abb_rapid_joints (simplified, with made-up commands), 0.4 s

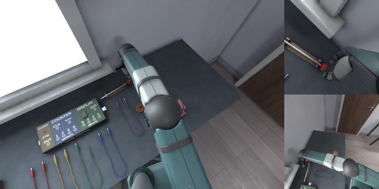R joints -92 65 47 52 -10, 23 697 65, 11 -34 -93, -17 92 -36, 24, tips 15 20 124, 16 74 126, 6 44 74. Torso joints 604. Base. Head 72 63. Camera -40 233 735, 14 43 -89, 95 -32 0
MoveAbsJ [-92.3,64.7,47.1,51.9,-9.6], v10, fine, tool0;
g_MoveTo 23.9;
Set_thumb [15.3,19.7,124.3];
Set_index [15.6,73.5,125.8];
Set_middle [6.2,43.6,74.3];
Set_torso [603.6];
Set_base [0.0,0.0,0.0];
Set_head [71.6,63.1];

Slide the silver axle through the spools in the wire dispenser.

MoveAbsJ [-93.6,63.2,52.0,44.4,-17.8], v80, fine, tool0;
Set_thumb [15.0,19.6,124.3];
Set_index [15.6,73.7,125.8];
Set_middle [6.1,43.0,74.4];
Set_base [0.1,0.0,0.0];
